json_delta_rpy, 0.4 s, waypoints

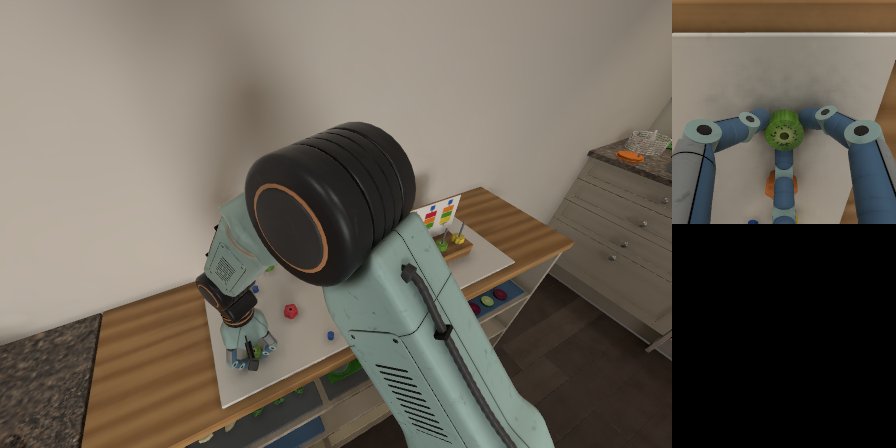R 409 199 24, -1 0 -100, 51 86 0, 31, tips 0 -23 147, 20 12 148, -21 12 147. Base. Head -27 39. Camera 46 171 662, 69 -35 -63, -45 -89 0

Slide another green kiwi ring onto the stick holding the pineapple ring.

{"arm": {"position": {"x": 0.2, "y": -0.7, "z": 3.8}, "grip": 0.10, "thumb": {"thumb_x": 0.0, "thumb_y": 7.8, "thumb_z": -4.1}, "index": {"index_x": -11.8, "index_y": -6.8, "index_z": -6.3}, "middle": {"middle_x": 11.2, "middle_y": -7.1, "middle_z": -5.4}}, "base": {"forward": 0.0, "left": 0.1, "turn_left": 0.0}}
